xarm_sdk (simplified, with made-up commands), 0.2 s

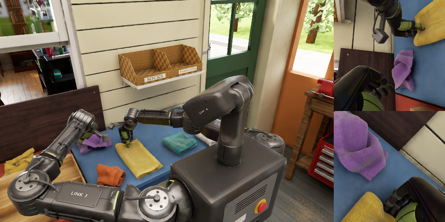R 672 50 817, -7 0 -100, 100 0 -7, 19, tips 15 21 125, 21 56 126, 4 55 126, -13 53 122, -28 56 110. L 602 265 967, 43 40 -81, -68 74 0, 38, tips 15 -20 124, 21 -73 125, 4 -73 125, -12 -74 122, -28 -76 109. Base. Camera -300 399 1536, 75 -47 -46, -54 -84 -2
right.set_servo_cartesian([672.1, 49.8, 816.8, -175.9, -0.2, 90.0])
right.set_gripper_position(171)
right.move_thumb(14.9, 21.2, 124.9)
right.move_index(20.9, 55.6, 125.9)
right.move_middle(4.0, 55.4, 125.9)
right.move_ring(-12.6, 53.0, 122.2)
right.move_little(-27.6, 55.6, 109.5)
left.set_servo_cartesian([601.7, 265.0, 967.3, 179.7, 35.6, -137.6])
left.set_gripper_position(334)
left.move_thumb(15.2, -20.4, 124.4)
left.move_index(20.7, -73.2, 125.4)
left.move_middle(3.9, -73.2, 125.1)
left.move_ring(-12.2, -74.1, 121.8)
left.move_little(-27.8, -75.5, 109.2)
base.move(0.0, 0.0, 0.0)

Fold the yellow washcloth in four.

right.set_servo_cartesian([672.3, 49.4, 813.5, -176.1, -0.1, 90.1])
right.set_gripper_position(106)
right.move_thumb(14.9, 22.7, 124.9)
right.move_index(20.9, 48.5, 124.9)
right.move_middle(4.0, 49.4, 124.9)
right.move_ring(-12.6, 47.0, 121.2)
right.move_little(-27.6, 49.6, 109.5)
left.set_servo_cartesian([602.0, 265.5, 967.3, 179.7, 35.6, -137.6])
left.set_gripper_position(335)
left.move_thumb(15.3, -20.2, 124.4)
left.move_ring(-12.1, -74.1, 121.8)
left.move_little(-27.8, -75.7, 109.2)
base.move(0.1, 0.0, 0.0)
